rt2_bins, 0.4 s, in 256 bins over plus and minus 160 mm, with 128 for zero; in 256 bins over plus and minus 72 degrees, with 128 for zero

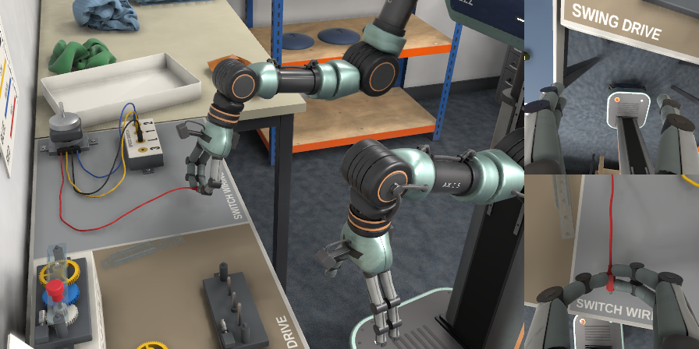R 599 -224 40, 40 7 -92, -3 -100 -9, 4, tips 0 -12 130, 12 8 131, -12 9 131. L 505 189 68, 0 0 -100, 0 -100 0, 126, tips 0 75 145, 12 -74 147, -12 -74 147. Base. Camera 932 680 724, -39 -73 -56, -89 46 1

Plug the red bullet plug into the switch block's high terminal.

0 138 86 146 135 87 131 255 128 129 128 128 128 128 128 127 128 128 128 128 128 128 128 0 128 128 128 128 128 128 128 128 128 128 128 128
